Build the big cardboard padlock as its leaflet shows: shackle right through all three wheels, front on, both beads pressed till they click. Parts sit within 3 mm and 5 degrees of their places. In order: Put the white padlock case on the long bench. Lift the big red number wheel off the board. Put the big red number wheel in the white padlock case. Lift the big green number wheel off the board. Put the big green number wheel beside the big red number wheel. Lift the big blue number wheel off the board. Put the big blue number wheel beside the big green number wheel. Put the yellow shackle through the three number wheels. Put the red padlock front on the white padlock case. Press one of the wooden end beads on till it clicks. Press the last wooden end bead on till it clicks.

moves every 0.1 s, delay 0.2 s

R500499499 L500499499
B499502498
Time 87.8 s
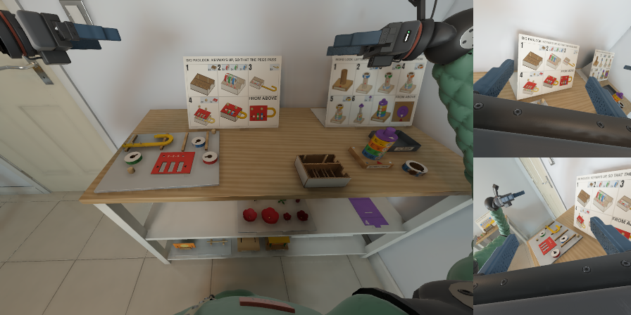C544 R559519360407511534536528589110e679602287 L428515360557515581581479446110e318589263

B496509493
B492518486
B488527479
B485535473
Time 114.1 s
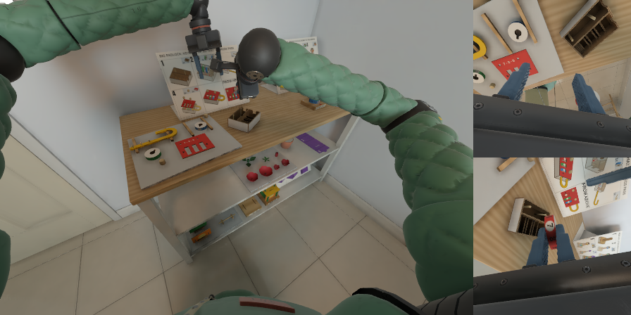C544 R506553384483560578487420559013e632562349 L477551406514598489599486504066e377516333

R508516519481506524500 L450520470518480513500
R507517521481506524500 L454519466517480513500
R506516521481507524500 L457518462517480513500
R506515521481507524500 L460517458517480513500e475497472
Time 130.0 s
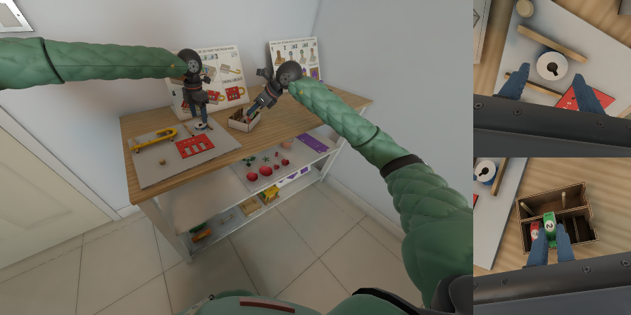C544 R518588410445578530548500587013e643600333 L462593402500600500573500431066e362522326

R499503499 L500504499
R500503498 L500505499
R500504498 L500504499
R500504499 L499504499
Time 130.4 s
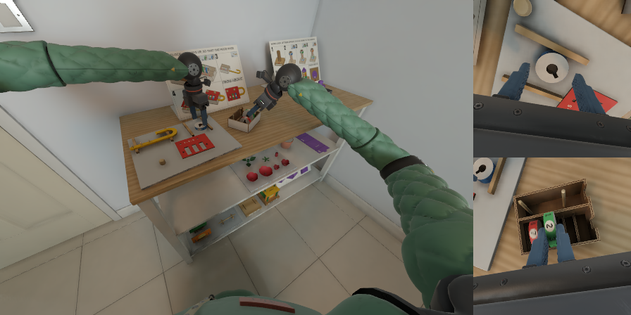C544 R518590410445578530548500587013e643601332 L462595402500600500573500431066e362523326

R500503499 L499504499
R500503498 L499505499
R499503498500500501500 L500505499
R499503499 L500505499
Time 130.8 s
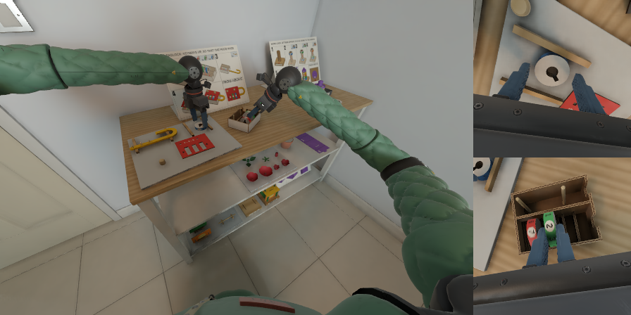C544 R518592409445578530548500587013e644602331 L462598402500600500573500431066e362524326

R500503499 L499504499
R500503499501500500500 L499504499
R500503499 L499505498
R500503499 L500504498
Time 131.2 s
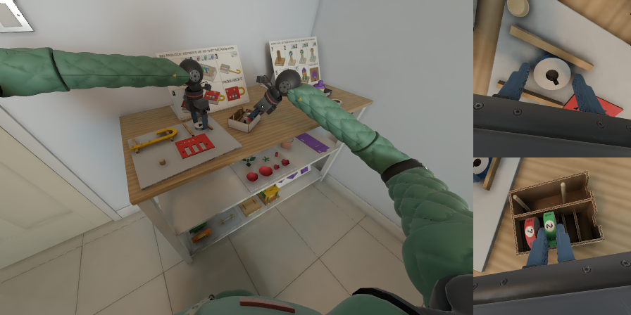C544 R518594409445578530548501588013e644603330 L462600402500600500573500431066e362525327

hold
hold
hold
R499499499
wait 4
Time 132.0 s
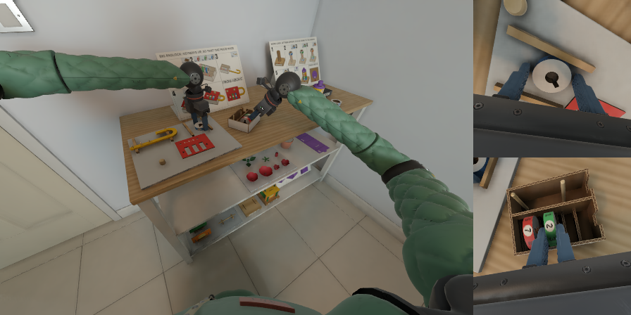C544 R518595409445577531548500587013e645604330 L462602402500600500573500431066e362526327

R499499499500500500510 L499499499500500501483
R499499499500500500507
hold
R500498499
L500498499
hold
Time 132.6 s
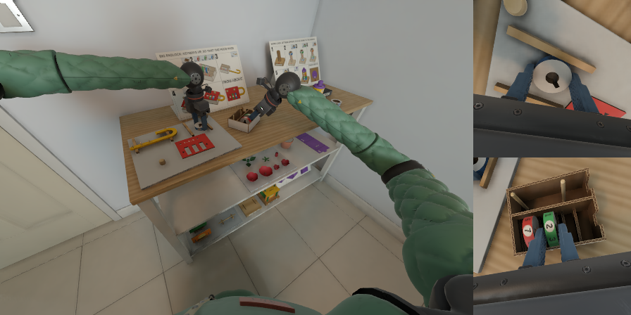C544 R518595409444577531548500587020e645604329 L462602402499600500573501431053e362526327

R500495499 L500498499500501499495
R500490498
R501482497 L499496499500500500500
R503473497 L499492499
R506464494505497498500 L500483499
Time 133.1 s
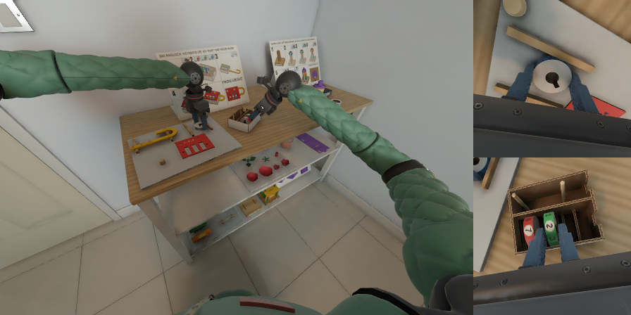C544 R518593409444577531548500587020e645603330 L462602402500600500572500431053e362526327

R508459488512492494500 L500472499
R510458484517487491500 L506462499498498500500
R510458482521484489500 L515456499495493500500
R511459481524483489500 L530457499490487499500e534484519
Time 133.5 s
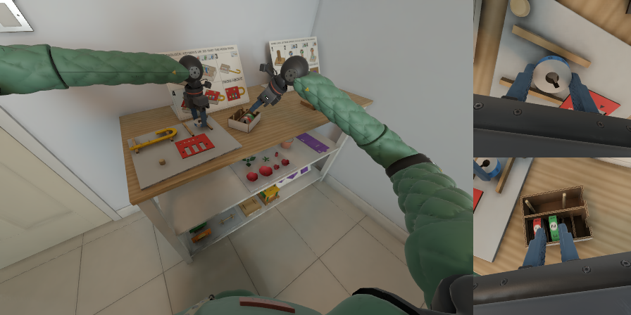C544 R521580407446577534544491589020e647596331 L462596402500600500572500431053e362524326

R511461481524483489500 L544464500485482499500e546487526
R511461481524483488500 L554467500481479499500
R510459480524482488500 L558469500480477499500
R509460480524482488500 L557470499481477499500
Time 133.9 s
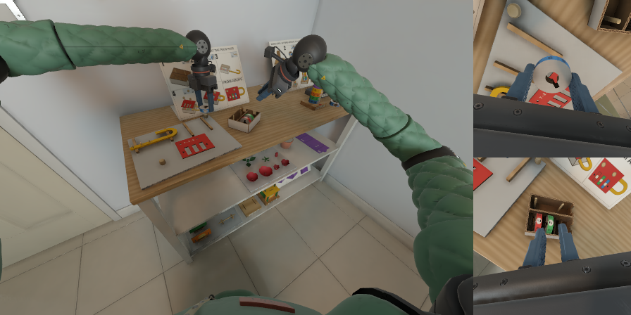C544 R526564399448572546518456588020e653587329 L474579402502599487583491445053e373516332

R507460481524483488500 L557469499481477498500
R501470489521485490500 L554470499482478498500e549503520
R491488502515489492500 L547474500484480499500e544503516
R485503511509493495500 L537479501487484499500e535506513
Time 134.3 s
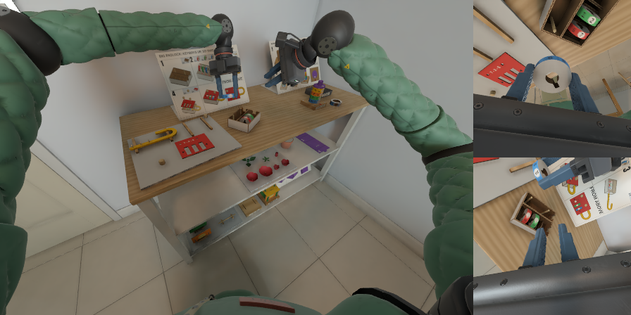C544 R530547391447563557487427567020e659578325 L498566402512591461596479480053e394514342

R484509513 L526485501491489499500e526507510
R489507509 L515490499495494499500
hold
R498499498
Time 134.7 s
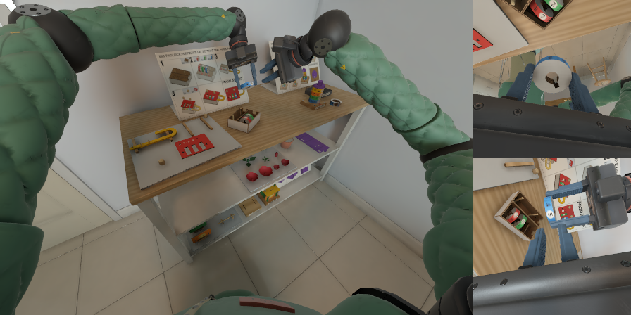C544 R525547394445558560473420553020e656579327 L515557403524582448597476508053e407514346

hold
hold
hold
hold
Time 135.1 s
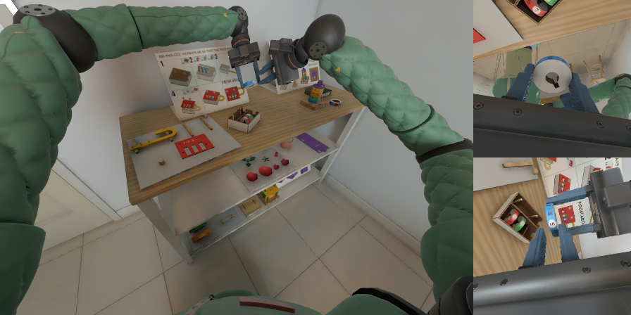C544 R524547395445558560474420553020e656579328 L517556403526581447597476510053e408514347

L498499499
hold
R499499499
hold
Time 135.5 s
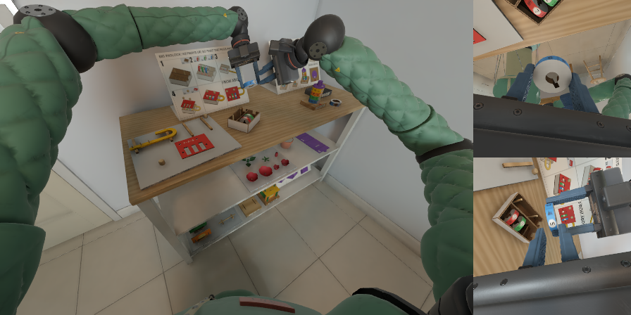C544 R524548395445558560474420553020e656579328 L517557403526581447597476510053e408514347

hold
R495502503500500500512
R491506506
R488510510
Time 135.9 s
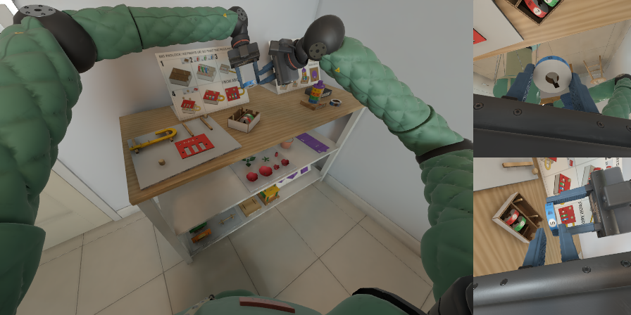C544 R524548396445558560474420553020e656579328 L517557403526581447597476510053e408514347

R487511512
R489509511
R491507508 L499498498
R494503503
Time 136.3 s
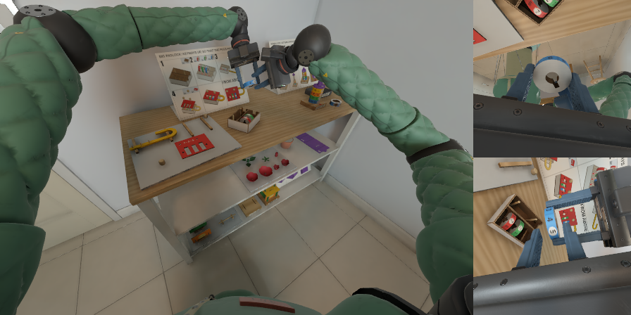C544 R519553400445558560474420554032e652582330 L517557403526581447597476510053e408514347

hold
hold
hold
hold
R499499499501500500468
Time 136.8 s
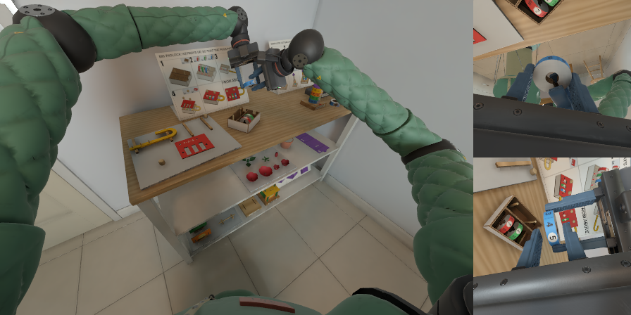C544 R518554402445558560474420553032e650583332 L517557403526581447597476510053e408514347

hold
R499498499500500500500
hold
hold
hold
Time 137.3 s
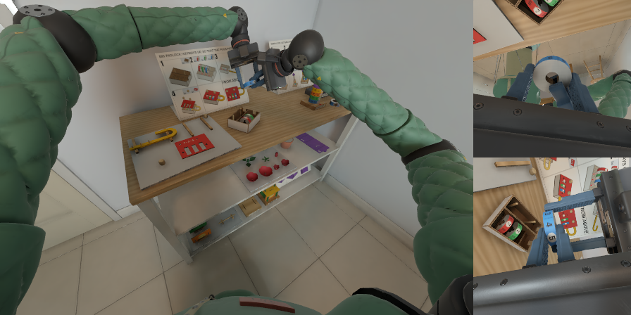C544 R518554402445557561474419553014e650584332 L517557403525581447597476510053e408514347

hold
hold
R500498498
hold
hold
hold
L498498499500500500513
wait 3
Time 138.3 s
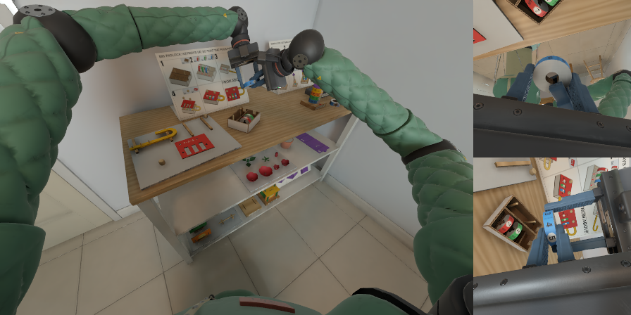C544 R518554402445558560474419553013e650584332 L517557403525581447597476510061e408514347

L498495501
L496489506
R501497497 L492480513
R503494494 L488472520
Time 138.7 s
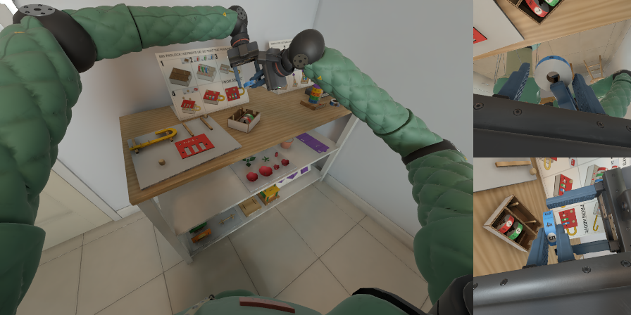C544 R518554402445558560474419553013e650584332 L516556404525581447597476510066e408514346

R511491494499502500500 L476477517505503498500
R523489496496504499500 L459491506514507496500
R536490504492508498500 L445506493521511494500e444499481
R548493515487513497500 L442514483524513493500e432503474
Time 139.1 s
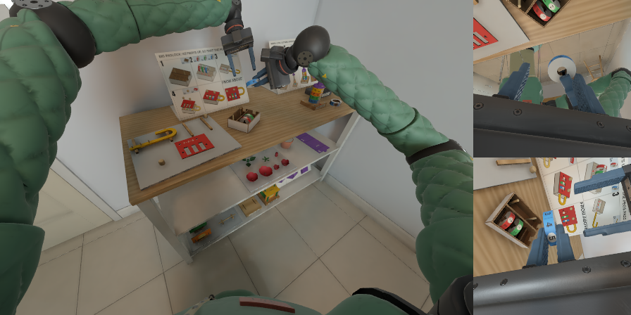C544 R521552401446558561475420555013e652582330 L508547411525583450596474506066e409511346

R553499523483517497500 L446518478525514492500e430510471
R553503526480520496500 L448518477525514492500
R543507525478522495500 L446519477525514492500
R527510521478523494500 L446518477525513493500
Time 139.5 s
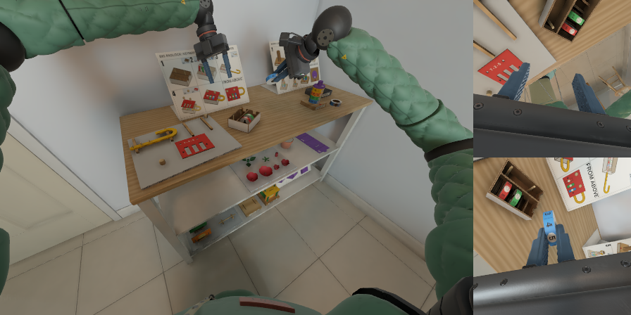C544 R542551408460572557485434574013e659576326 L486554404528593477592467477066e380511334

R509514516477523494500 L446518477525514492500e434528452
R492517511478523495500e467485531 L447517476525514492500
R475522507478523495500e465469532 L447517476525514492500
R459524503478522495500e463454532 L448516475525514492500
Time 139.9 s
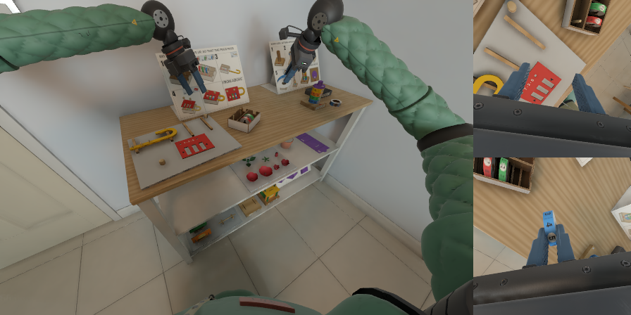C544 R552556416481590539509462592013e654570332 L464562395537593505580471448066e350520314

R450523499480520495500 L449515475524513493500
R444524497482519496500e454459530 L447516475525513492500
R450526496486514497500e461470523 L457519480521512493500
R463529496491511499500e468492518 L469526484517509495500
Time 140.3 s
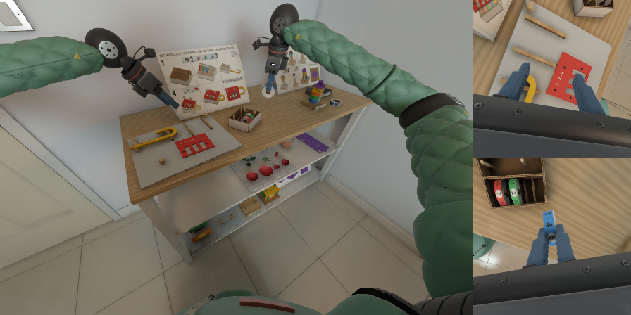C544 R535566418496599513536490593013e639556345 L442569385550582529565487425066e325535286

R479533497494506500500e479517512 L486529492510506497500
R493525500 L498523499
R500517500 L503515501
L503505500
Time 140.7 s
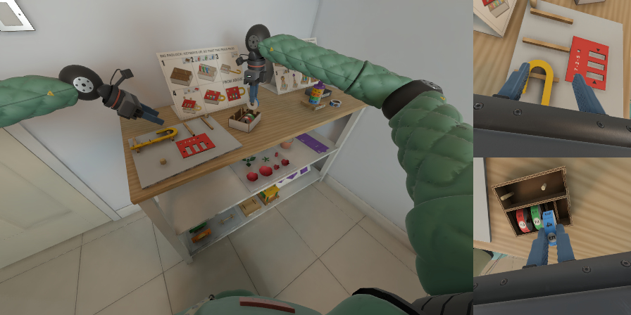C544 R521579417500600500549500587013e628549353 L431580380559570539555500417066e315547265

hold
hold
hold
hold
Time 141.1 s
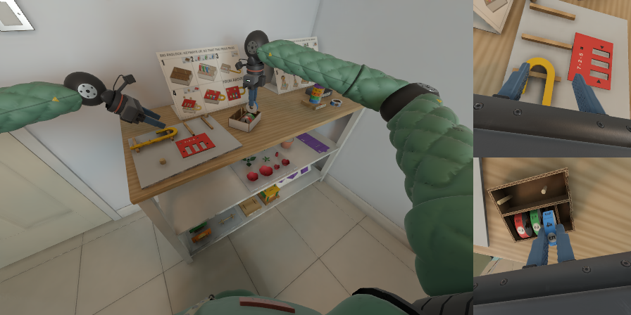C544 R521582417500600500549500587013e627552353 L431582380559571539555500417066e315549264

hold
R502499499 L503498499
R503499499 L504497500
R503499500
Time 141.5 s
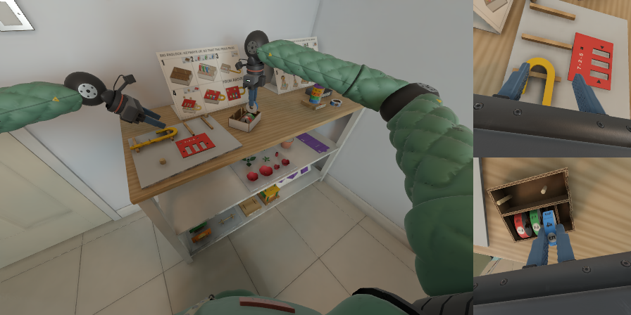C544 R521582417500600500549500587013e627552353 L431583380559571539555500417066e315549264

hold
L501499499
hold
R501499499
R501501498
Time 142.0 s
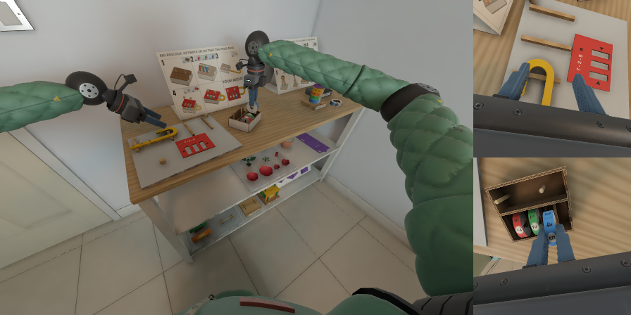C544 R522582417500600500549500587013e627552352 L432582380559571539555500417066e315548265

R501503498
R501505498500500499500
R501505498
R500505499
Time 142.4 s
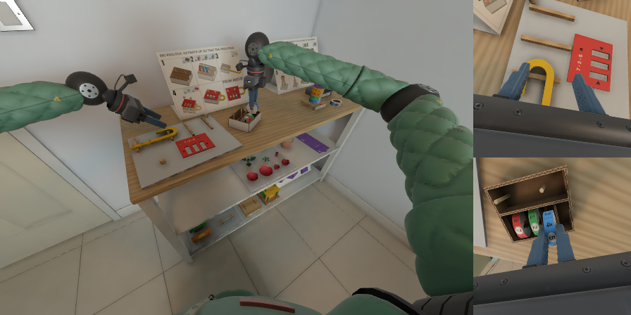C544 R522583417500600500549500587013e628552352 L432582380559571539555500417066e315549265

R501504499
R501504499
R501504499
R501505499
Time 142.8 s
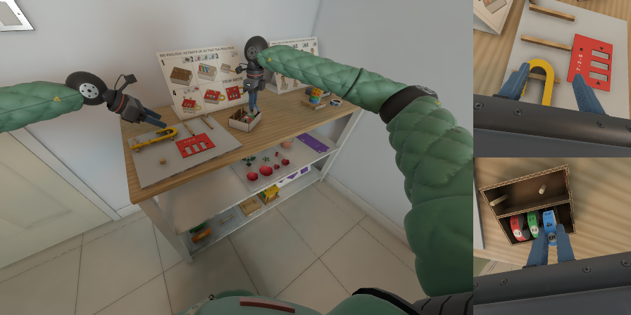C544 R522586417501600500549500587013e628553352 L432582380559571539555500417066e315548265

R501505499
R501504499
R501503499
R501504499
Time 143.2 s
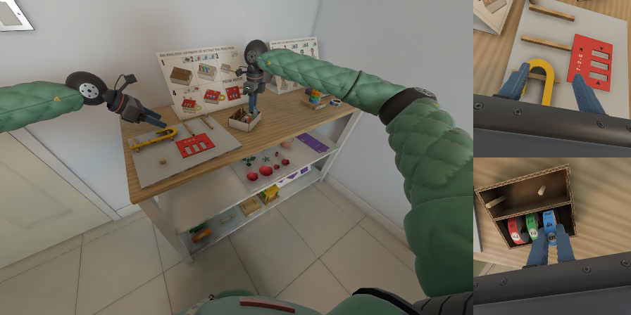C544 R521588417501600500549500587013e628555352 L432582380559571539555500417066e315548265

R501505499
R501505498500500501500
R502504498
R502504499
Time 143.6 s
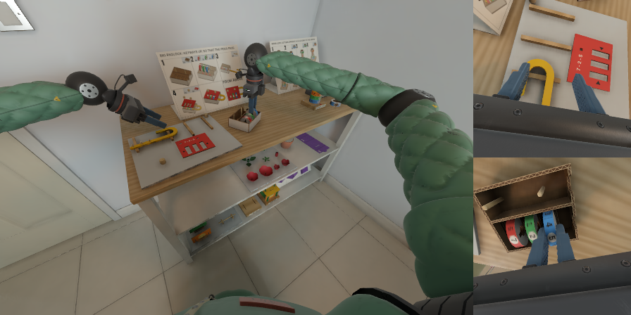C544 R521591417501600500549500587013e628556352 L432582380559571539555500417066e315548265

R501505499
R501505499501500501500
R501505499
hold
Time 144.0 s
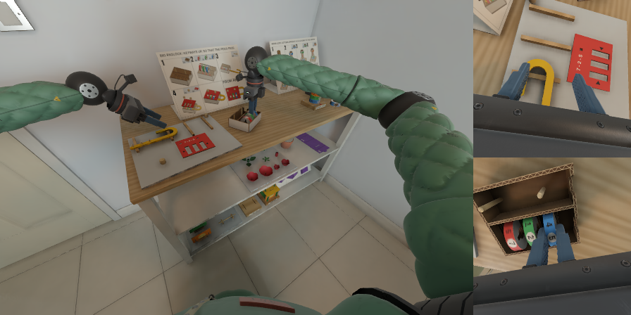C544 R522593416500600500549500587013e629557352 L432582380559571539555500417066e315548265

R501499499
hold
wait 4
R501499499500500500510 L504507499500500500468
R501498499500500500507 L507517500
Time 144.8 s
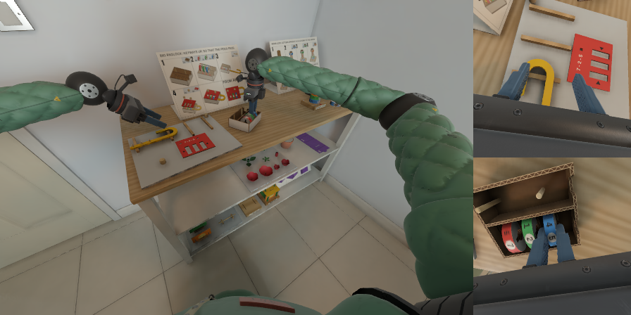C544 R522594417499600501549500587013e629558351 L432582381559571539555500417066e315549265

R501495499 L508525500
R500489499 L508527500
R500480499 L505524499
R501473499 L503518499
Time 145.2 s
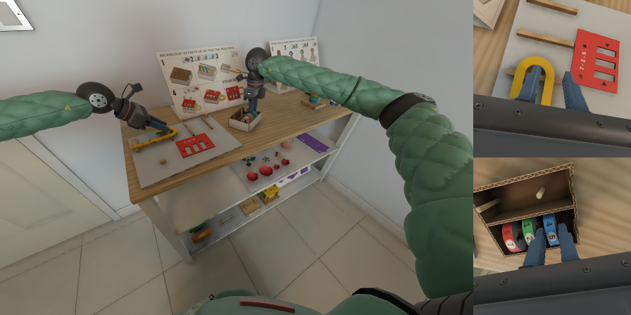C544 R522593416499600500549500587020e629558351 L434591381559571539555500417034e315550267

R501474499 L501509499
R501478499 L501502499
R501487499
hold
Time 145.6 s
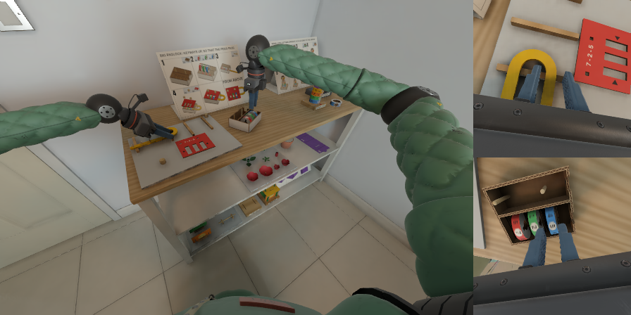C544 R522583416499600501549500587020e629554352 L435598381559571539555500417034e316553268

hold
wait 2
R500498499 L500498498
hold
L500498498
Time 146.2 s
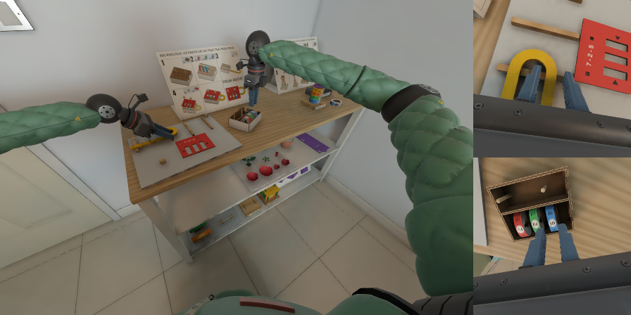C544 R522582416499600500549500587020e628552352 L435598381559571539555500417034e316553268

hold
hold
hold
R506495497502501503500 L501498500500499500477
R513491494505502507500
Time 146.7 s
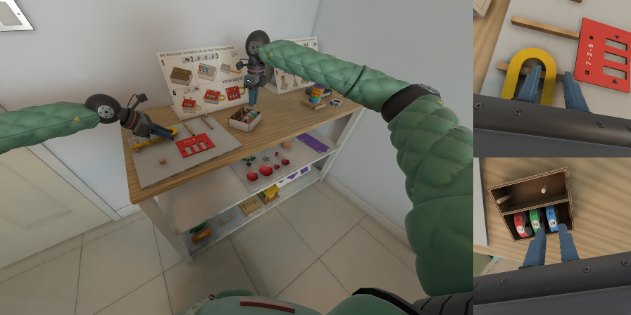C544 R521582416499600500549500587020e628552352 L435597380559571539555500417034e315553267

R523485492508503512500
R530480490511503517500
R536475488514504521500 L501494499
R541471486516504524500 L501488499
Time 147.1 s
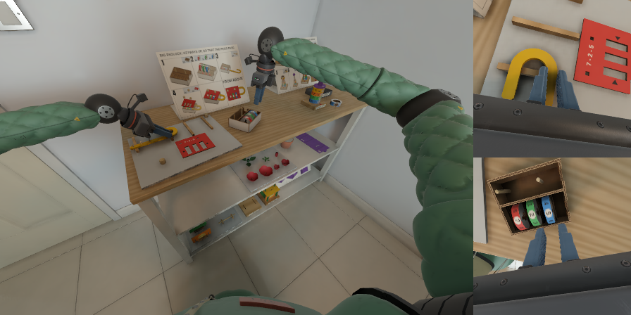C544 R528577414487599509551499586020e637554347 L435597381559571539556500417015e316553267

R543469485516504524500 L501477499e502493505
R544469486516505525500 L502467500e503489507
R539471487514504523500 L510460506e507485517
R533476489512503519500 L521462514500498500500
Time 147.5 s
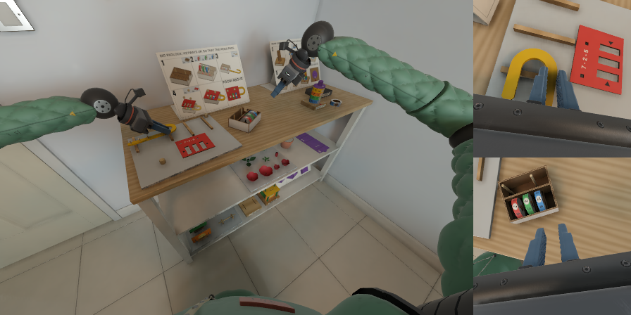C544 R542567410461587529556498583020e662560326 L435593381559570539556500417015e315552267

R525482493509503514500 L535475525500496500500
R517488495506502509500 L546489532500495500500
R508493497503501505500 L551496535500494500500
L550497536501493500500e535489558
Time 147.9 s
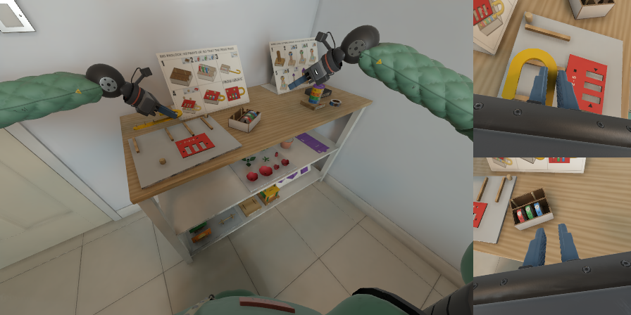C544 R557557405440565547562500579020e679563304 L445578389557571541559499419015e319546278

L551496535501493500500e538488556
L552496535501494500500e543489556
L550497534501494500500e545491552
L550496535501493500500e547493550
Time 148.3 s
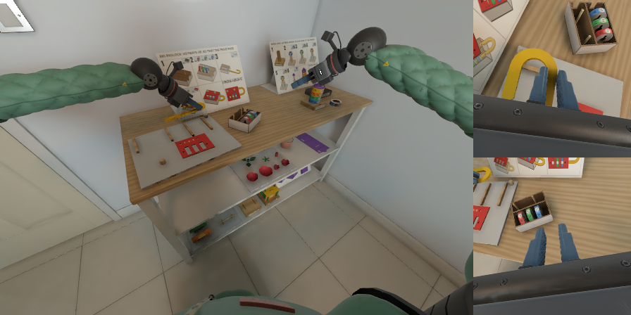C544 R558556405439563548562500578020e681563299 L467578404553571546566499425015e334540302

L550496535501493500500e550495548
L550497535501493499500e552496545
L551497536501493499500e555496543
L550497536501494500500
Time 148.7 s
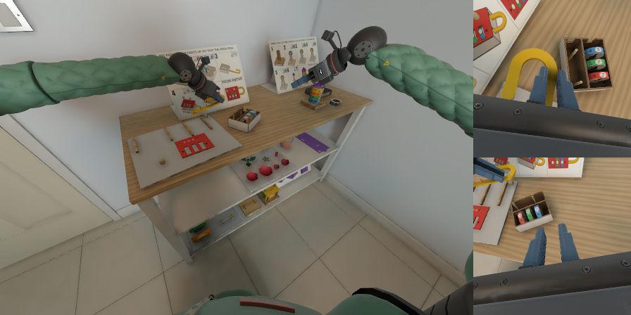C544 R558556404439563548562500578020e681563299 L489577419549571551572500431015e352536321

L549497535500494500500
L549497535500493500500
L550496535501493500500e562499531
L551496535501494500500e566499529
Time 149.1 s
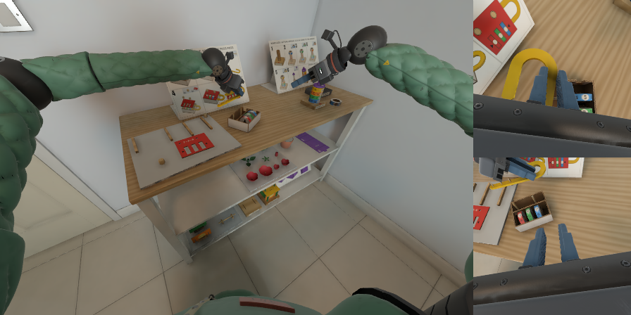C544 R558556404439563548562500578020e681563299 L510576435544571555578499438015e374534338

L549496534501494500500e566501525
L547499534501493500500
L543506531501494500500
L536516526501495500500
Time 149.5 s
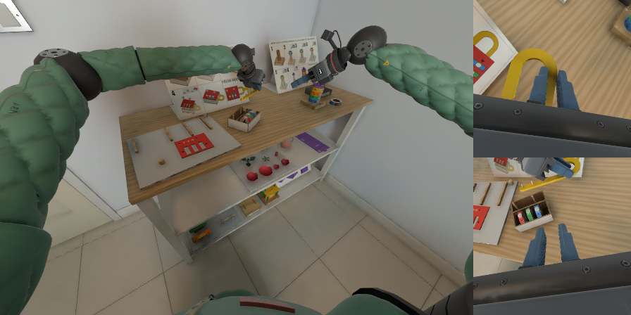C544 R558556404439563548562500578020e680563299 L532575450539571558583499445015e399532349

L520527515
R498498499 L506533506
L498529501
L498521499
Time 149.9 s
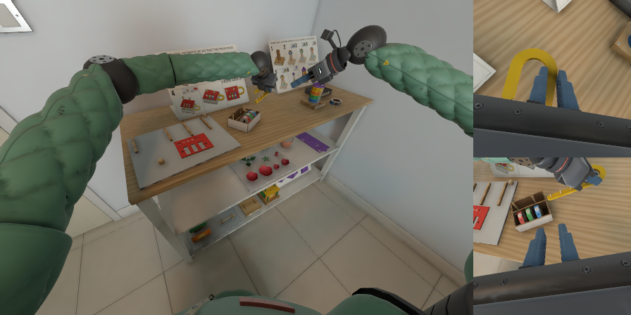C544 R557556404439563548562500578020e680563299 L545584459535571561587500450015e419536354

L499511499
hold
hold
hold
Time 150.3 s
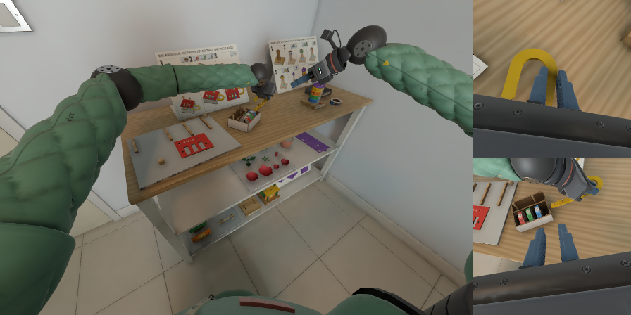C544 R557556404439563548562500578020e680563299 L545592459536571561587500450015e420542355

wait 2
R498498499 L498498499
R497498499 L497498499
L497498498
Le506503501
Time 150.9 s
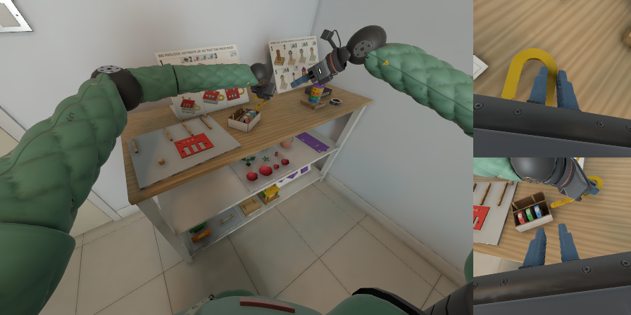C544 R557556404439563548562500578020e680563299 L545592459536571561587500450015e420542355

Re499500502
L500498499
L499495499
L499489499
